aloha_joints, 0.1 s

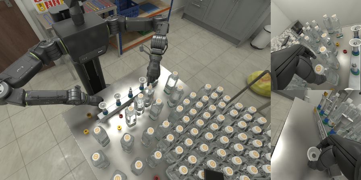R joints 94 67 -120 132 81 -31 6, 353 -137 46, -18 11 -98, 51 86 0, 18, tips 13 18 104, 13 59 105, 5 38 53, -8 35 48, -18 34 44. L joints 98 51 -83 105 96 -63 16, 524 121 249, -9 -11 -99, -75 66 0, 36, tips 13 -6 104, 12 -73 105, 5 -37 63, -8 -34 55, -18 -32 50. Torso joints 687. Base. Camera 831 -242 823, -43 38 -82, 64 77 3
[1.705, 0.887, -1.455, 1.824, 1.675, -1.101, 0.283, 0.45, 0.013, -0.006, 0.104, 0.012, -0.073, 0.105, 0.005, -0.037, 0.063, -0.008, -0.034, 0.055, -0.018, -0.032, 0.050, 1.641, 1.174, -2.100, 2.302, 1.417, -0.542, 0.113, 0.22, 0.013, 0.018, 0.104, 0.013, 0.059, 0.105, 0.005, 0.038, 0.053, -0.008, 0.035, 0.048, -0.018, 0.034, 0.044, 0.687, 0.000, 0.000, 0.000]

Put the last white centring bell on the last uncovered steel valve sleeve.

[1.705, 0.887, -1.455, 1.824, 1.675, -1.101, 0.282, 0.45, 0.013, -0.005, 0.105, 0.012, -0.073, 0.105, 0.005, -0.037, 0.063, -0.009, -0.034, 0.056, -0.017, -0.032, 0.049, 1.793, 1.214, -2.006, 2.404, 1.473, -0.683, 0.308, 0.03, 0.014, 0.030, 0.102, 0.014, 0.049, 0.103, 0.005, 0.038, 0.053, -0.008, 0.035, 0.047, -0.018, 0.034, 0.044, 0.687, 0.000, 0.000, 0.000]
